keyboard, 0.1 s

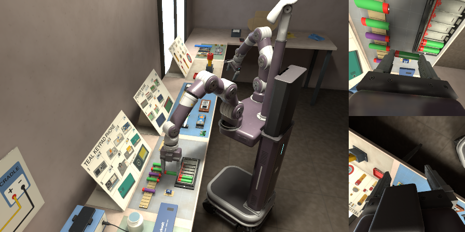R 428 850 1824, -13 91 38, 33 40 -85, 94. L -39 917 874, -4 98 -20, 97 -1 -23, 64. Base. Camera 1795, -1 56 83, 100 2 0

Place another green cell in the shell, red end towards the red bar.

L> d22 f4 w7 i3 x10
